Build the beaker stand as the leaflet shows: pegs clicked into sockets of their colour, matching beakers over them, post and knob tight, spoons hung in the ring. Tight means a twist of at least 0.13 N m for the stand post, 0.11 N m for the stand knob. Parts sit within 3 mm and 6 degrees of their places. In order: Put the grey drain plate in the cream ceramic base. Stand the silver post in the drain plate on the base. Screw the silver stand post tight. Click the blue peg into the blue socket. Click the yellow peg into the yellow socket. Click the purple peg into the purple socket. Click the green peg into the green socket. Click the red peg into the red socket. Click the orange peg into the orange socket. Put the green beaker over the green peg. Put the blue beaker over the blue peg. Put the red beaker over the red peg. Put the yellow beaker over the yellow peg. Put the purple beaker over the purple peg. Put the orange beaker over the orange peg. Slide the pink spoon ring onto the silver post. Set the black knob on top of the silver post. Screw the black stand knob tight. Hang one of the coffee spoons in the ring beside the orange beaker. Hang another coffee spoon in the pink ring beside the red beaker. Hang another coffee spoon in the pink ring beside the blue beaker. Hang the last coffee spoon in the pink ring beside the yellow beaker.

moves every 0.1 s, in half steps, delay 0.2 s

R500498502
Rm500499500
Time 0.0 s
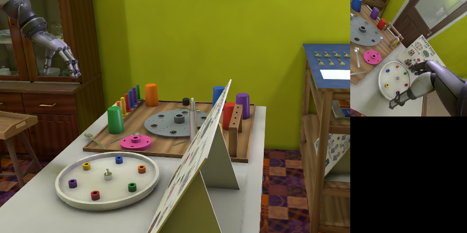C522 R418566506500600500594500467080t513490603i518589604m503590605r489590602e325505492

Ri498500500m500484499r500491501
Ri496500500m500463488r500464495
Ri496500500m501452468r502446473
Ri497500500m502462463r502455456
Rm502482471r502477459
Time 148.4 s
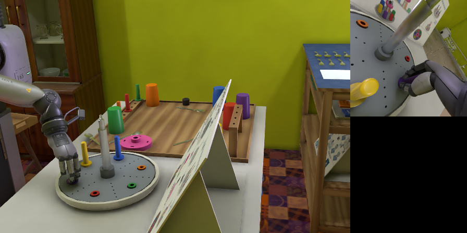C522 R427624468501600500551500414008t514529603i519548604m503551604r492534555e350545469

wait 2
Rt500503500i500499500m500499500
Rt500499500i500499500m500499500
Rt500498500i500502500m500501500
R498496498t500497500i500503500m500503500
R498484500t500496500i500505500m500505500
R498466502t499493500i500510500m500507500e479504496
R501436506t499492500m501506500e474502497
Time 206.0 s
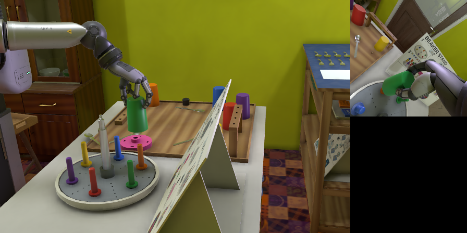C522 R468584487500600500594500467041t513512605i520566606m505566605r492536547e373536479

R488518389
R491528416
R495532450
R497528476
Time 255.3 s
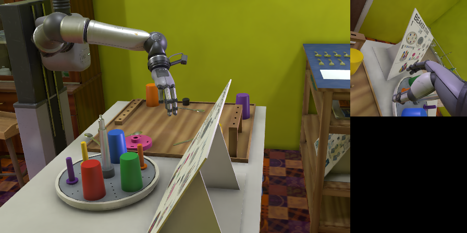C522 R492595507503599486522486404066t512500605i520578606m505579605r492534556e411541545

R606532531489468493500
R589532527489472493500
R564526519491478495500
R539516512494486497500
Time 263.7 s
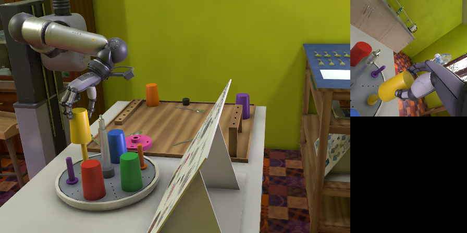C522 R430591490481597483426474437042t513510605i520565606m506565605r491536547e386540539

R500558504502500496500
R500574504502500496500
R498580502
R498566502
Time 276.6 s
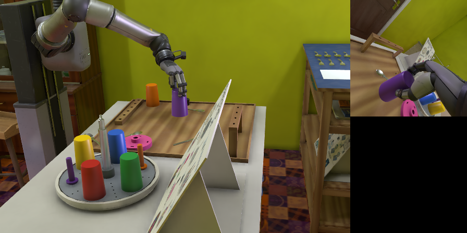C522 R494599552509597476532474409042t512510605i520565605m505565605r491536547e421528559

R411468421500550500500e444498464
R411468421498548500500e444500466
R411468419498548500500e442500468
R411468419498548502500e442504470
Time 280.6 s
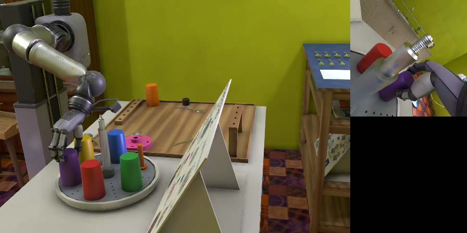C522 R426610467490597479452476416042t512510604i520565605m506565605r491537547e381547536

hold
R500498504
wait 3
R500500502500500502500
R500502502500500504500
R500506502
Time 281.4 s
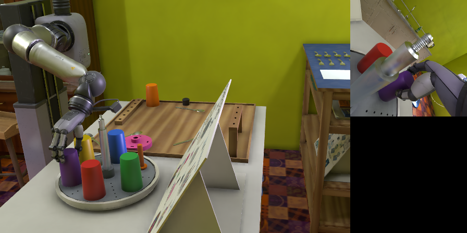C522 R426610467490597479452477416042t513510604i520565605m506565605r491537547e381547536

R500506502
R500504502
hold
hold
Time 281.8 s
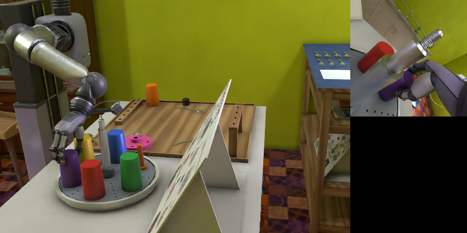C522 R426611467489597479452476415042t513510604i520565605m506565605r491537547e383547536

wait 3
R498500502
hold
hold
R500498502502500502500
R500496502502500504500
R500498502
R500500502
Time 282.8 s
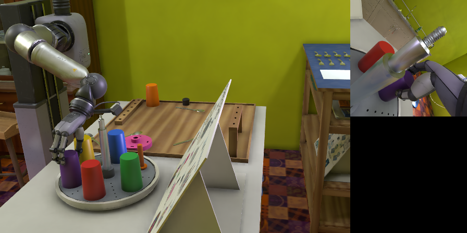C522 R426611467488597479452476415042t513510604i520565605m506565605r491537547e383547536

R500502502
hold
hold
hold
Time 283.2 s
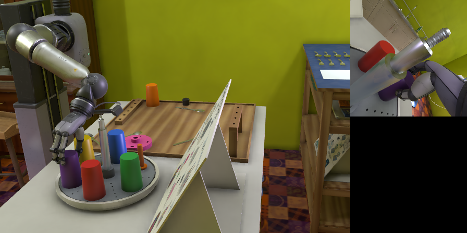C522 R426611467487597480453476415042t513510604i520565605m506566605r491537547e384547537

R500498502500500502500
R500496502500500504500
R500498502
R500502504
hold
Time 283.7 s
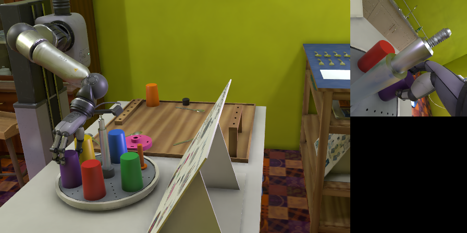C522 R426611467486597480453476415042t513510604i520565605m506566605r491537547e385547537

hold
hold
Rt500509499i499495499m500495499
Rt500503500i500498500m500498500
Rt500499500i500501500m500501500
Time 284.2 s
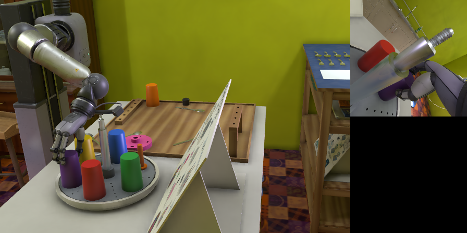C522 R426611468485597480453476415042t513511604i520566605m506566605r491537547e385546537

Rt500498500i500502500m500502500
Rt500497500i500503500m500503500
Rt500496500i500504500m500504500
Rt500490500i500511500m500511500r500499504
Rt500492500r500497505
Ri500507500r500498506
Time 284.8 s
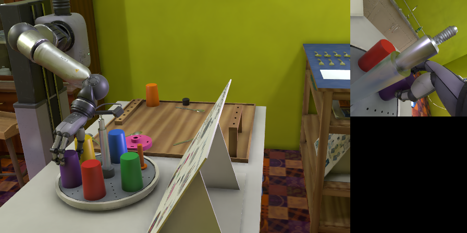C522 R426612468485597480453476415049t513508604i520569605m506569605r491537547e385546537

Rr500499505
Rr500500504
hold
R500494502
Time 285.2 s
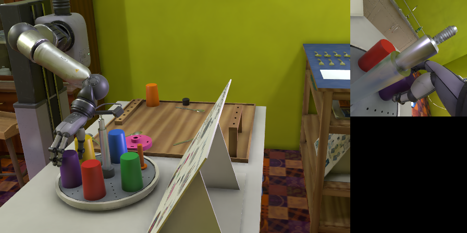C522 R426612468485597480453476415066t513500604i520579605m506579605r491534553e385546537

R500482502m499500500
R500466502
R501438506
R503418514500496500500e472486501
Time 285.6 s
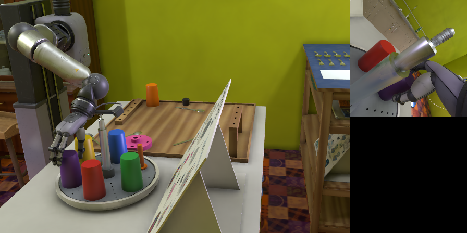C522 R427611468485597480453476415067t513499604i520579605m506579605r491534555e385546537

R514414535502490500500
R524426558502484498500
R539448584504476498500
R550468605504470498500e466504500
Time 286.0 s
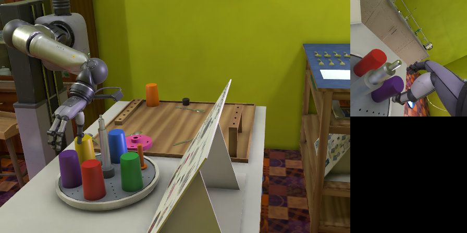C522 R428600470486597480455476414067t513499604i520579605m505579605r491534555e381544537

R557480619506466499500e469538493
R559484622506464499500e479554490
R559484622506464497500e489550491
R559484622506464497500e504522496
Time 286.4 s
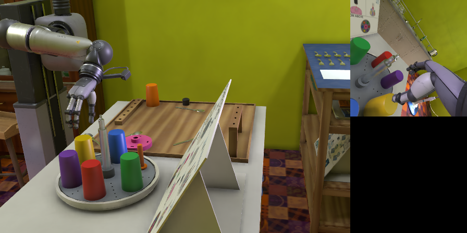C522 R435593485490598480469478407067t513499604i520579605m505579605r491534555e374544537

R559484622506466497500e516504498
R559486622506466499500e526484501
R559486622506464499500
R559486622506464499500
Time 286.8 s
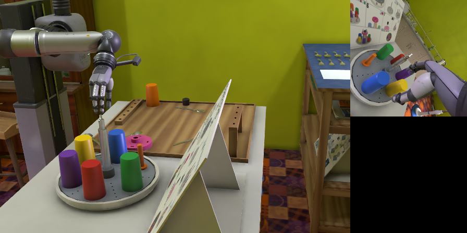C522 R446590505496598482488481402067t513499604i520579605m505579605r491534555e374550536

R560486624506464499500
R558488625506464499500
R550492625508464501500
R538498627508464501500
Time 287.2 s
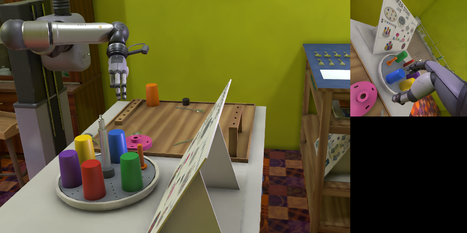C522 R456588525499599484509484402067t513499604i520579605m505579605r491534555e381542538

R526506630506464501500e540466518
R514512633506464501500e541464522
R509516636506464501500
R507516636506464501500
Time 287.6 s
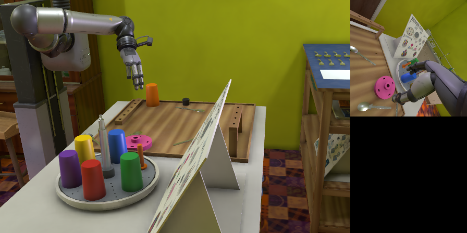C522 R464588547502599488529488405067t513499604i520579605m505579605r491534555e389534541

R505518636506464501500
R504518634506464503500
R505518636506464503500e565472545
R505518636506464503500e570476551
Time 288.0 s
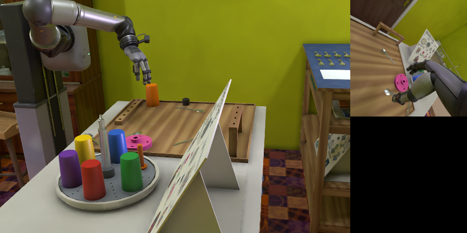C522 R466590569503600491548491413067t513499604i520579605m505579605r491534555e397527546

R505518636506464503500e572478557
R505520636506464503500e573480563
R505520636506464503500e574484569
R504520634504464504500e572490571
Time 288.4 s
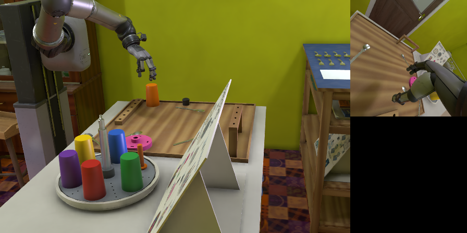C522 R467593592503600495565494425067t513499604i520579605m505579605r491534555e409522555

R505528618504466504500
R503538598504468504500
R501542566504474504500
R500538538504480504500
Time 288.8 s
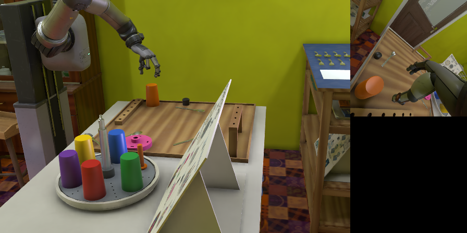C522 R468597614502600498580497440067t513499604i520579605m505579605r491534555e422520567

R500524516
hold
R498504502500498500500
hold
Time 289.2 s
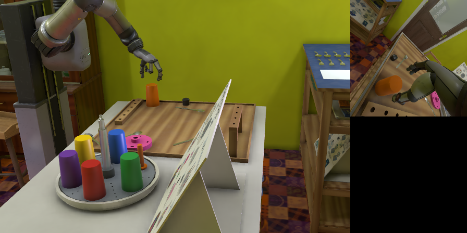C522 R468604622500600500587500450067t513499604i520579605m505579605r491534555e427522572

R500500502
hold
R500504502
R500512502
R500528504
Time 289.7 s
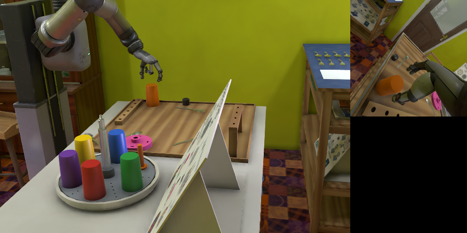C522 R468604623500600500587500451067t513499604i520579605m505579605r491534555e428522572

R502546504
R502552504e528530513
R500546502e523528510
R500530502e517522506
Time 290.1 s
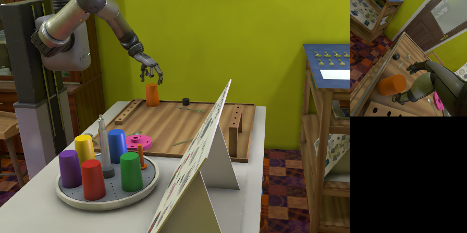C522 R468608623500600500587501451067t513499604i520579605m505579605r491534555e430524573

R498516502500500498500
hold
hold
hold
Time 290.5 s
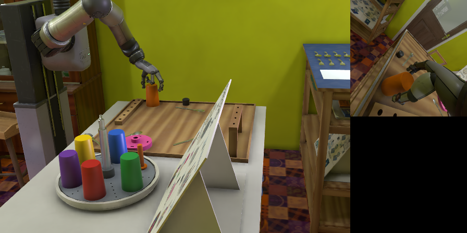C522 R469615623500600500587500451067t513499604i520579605m505579605r491534555e433528574

Rt500506500i500496500m500496500
Ri500495500m500495500
Rt500506500i500495500
Rt500506500i500495500m500495500
Rt500506500i500495500m500495500
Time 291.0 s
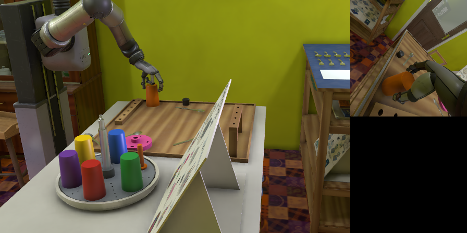C522 R468615623500600500587500451060t513503604i520576605m505576605r491534555e433528574

Rt500505500i500495500m500495500
Rt500505500i500495500m500495500
Rt500505500i500495500m500495500
Ri500495500m500495500
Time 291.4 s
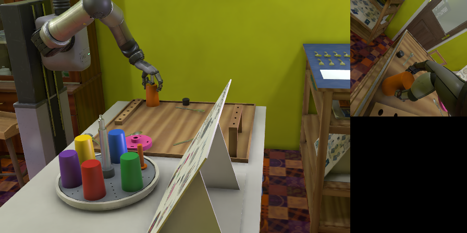C522 R468615623500600500587500451048t513509604i520570605m505571605r491534555e433528574

Rt500499500i500499500m500499500
Rt500504500i500499500m500498499
Rt500510499i499497500m500497499r500500498
R500498500t500513499i499495500m500495499
R500490496i499495499r500500498
R500478486t501512499i500493499m500493499r500500498
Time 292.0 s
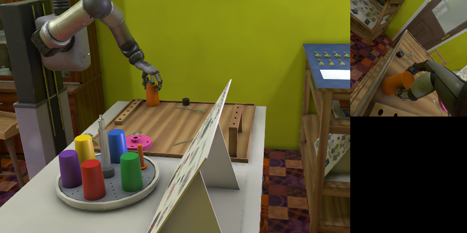C522 R468615623500600500587500451043t513512604i520567605m505567605r491534555e433528574

R500468462498502500500r500500498
R501460436r500500498
R500462405500504500500r500500498
R502466385500504500500e407502403
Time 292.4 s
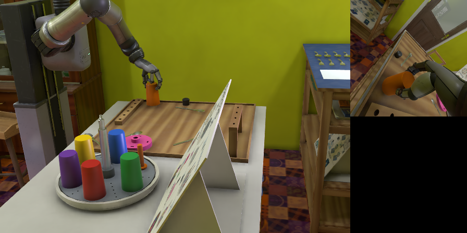C522 R469612621500600500587500451041t513513605i520566605m505567605r491534552e431526572

R500472373500504500500t500512498r500501498
R500474371500504500500
R500474369500506500500
R500474371i499494499r500501498
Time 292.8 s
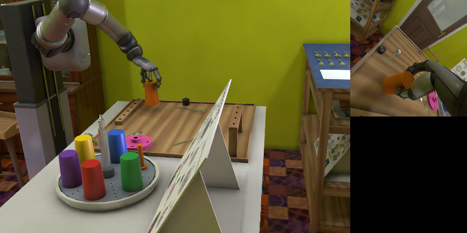C522 R469606603500600500586500449041t513512605i521566605m505566605r491534550e416525557

R502474369498506500500e393548437
R502474369e398558447
R502474369498504500500e405564456
R502474369498504500500e416566465
